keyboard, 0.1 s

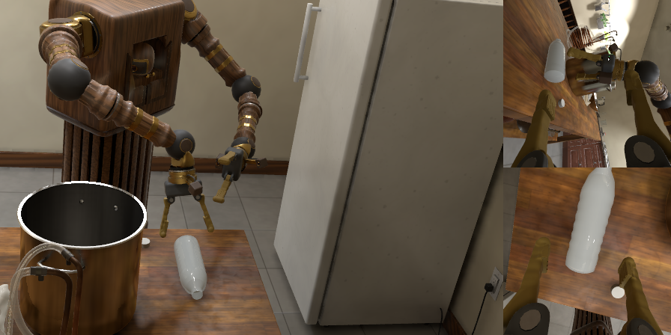R -17 977 1536, 20 93 -31, -97 14 -20, 100. L 56 932 1725, -26 0 -97, 0 -100 0, 100. Camera 1076, 7 45 89, 99 -14 0

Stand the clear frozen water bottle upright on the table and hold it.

-
